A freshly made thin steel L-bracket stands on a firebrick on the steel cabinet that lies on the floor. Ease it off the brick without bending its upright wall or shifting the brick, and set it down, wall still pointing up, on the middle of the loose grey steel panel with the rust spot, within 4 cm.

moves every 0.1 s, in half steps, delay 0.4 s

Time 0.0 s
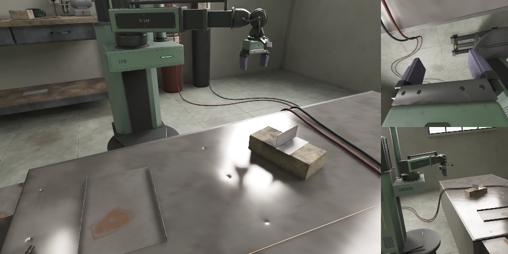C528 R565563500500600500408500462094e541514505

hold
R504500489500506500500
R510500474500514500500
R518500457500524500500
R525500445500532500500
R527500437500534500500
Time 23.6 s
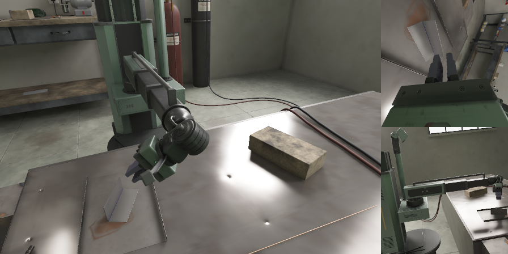C528 R458593364420560506440420504013e487564385

hold
hold
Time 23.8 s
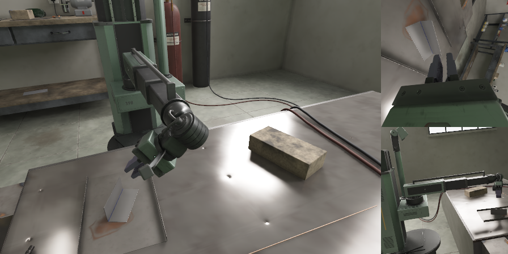C528 R457592365420560506440420504013e487562385

hold
hold
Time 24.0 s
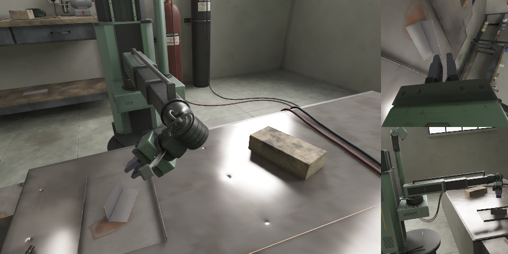C528 R457592365420560506440420504013e487563385

hold
hold
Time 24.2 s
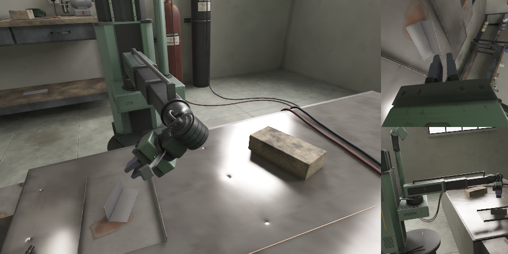C528 R457592365420560506440420504021e487563385

hold
hold
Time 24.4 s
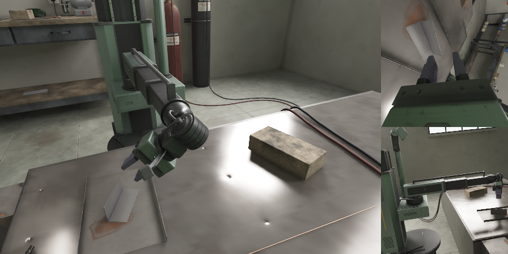C528 R457592365420560506440420504049e487563385

hold
hold
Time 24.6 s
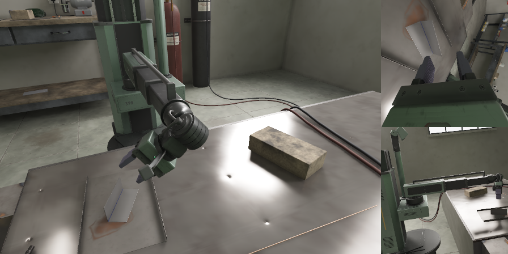C528 R457592365420560506440420504050e487563385

hold
hold
